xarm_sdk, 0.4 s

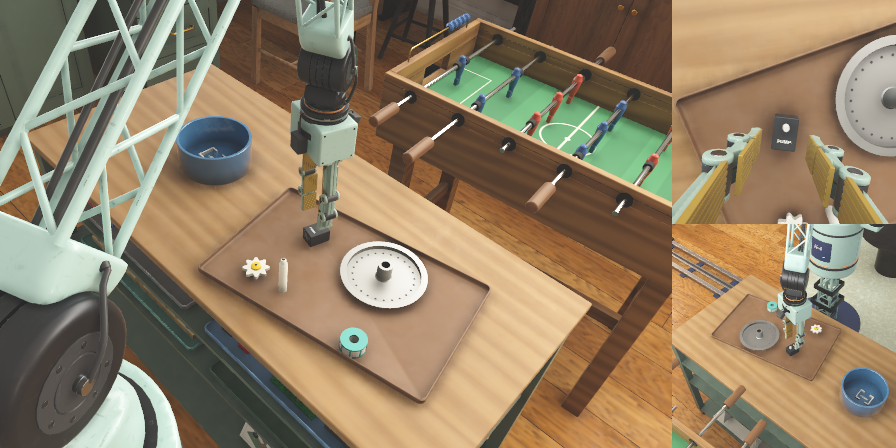R 680 240 95, -1 -1 -100, -29 -96 2, 58. Camera -12 -365 932, 57 45 -69, 68 -73 8
arm.set_servo_cartesian([679.9, 239.7, 95.5, 179.1, 0.2, -16.8])
arm.set_gripper_position(281)

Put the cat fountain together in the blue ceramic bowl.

arm.set_servo_cartesian([679.9, 238.7, 91.5, 179.8, -0.1, -16.9])
